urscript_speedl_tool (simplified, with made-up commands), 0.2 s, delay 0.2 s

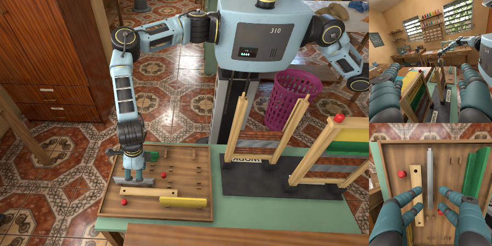R -165 687 407, -6 100 0, 4 0 100, 30, tips 19 -23 131, 19 23 131, -19 23 131, -19 -23 131. L 597 261 549, -95 7 -31, -29 22 93, 112, tips 19 66 131, 19 -66 131, -19 -66 131, -19 66 131. Base. Camera 1556, 1 73 69, 100 -1 0

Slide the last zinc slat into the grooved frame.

right: speedl(in_tool([-0.007, -0.004, 0.092, 0.00, 0.00, 0.00]), a=5)
right: rq_move(214)
right: set_thumb([0.000, -0.001, 0.000])
right: set_index([0.000, 0.001, 0.000])
right: set_middle([0.000, 0.001, 0.000])
right: set_ring([0.000, -0.001, 0.000])
left: speedl(in_tool([0.000, 0.000, 0.000, 0.00, 0.00, 0.00]), a=5)
left: rq_move(0)
left: set_thumb([0.000, 0.000, 0.000])
left: set_index([0.000, 0.000, 0.000])
left: set_middle([0.000, 0.000, 0.000])
left: set_ring([0.000, 0.000, 0.000])
set_base([0.000, 0.000, 0.00])
